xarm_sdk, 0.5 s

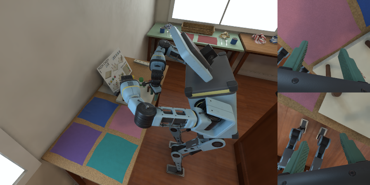R 374 -17 959, -1 0 -100, 58 -81 0, 60. L 547 106 963, 0 0 -100, 58 -82 0, 59. Base. Camera 312 775 1749, 16 -70 -69, -97 -25 3
right.set_servo_cartesian([374.3, -17.0, 959.0, -179.9, 0.4, 35.5])
right.set_gripper_position(461)
left.set_servo_cartesian([546.5, 106.5, 962.8, -179.8, -0.2, 35.2])
left.set_gripper_position(456)
base.move(0.0, 0.0, 0.0)

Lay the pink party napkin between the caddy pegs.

right.set_servo_cartesian([374.9, -16.9, 958.6, -179.9, 0.5, 35.5])
left.set_servo_cartesian([547.0, 106.7, 962.2, -179.9, -0.2, 35.1])
base.move(5.1, 84.6, -7.7)
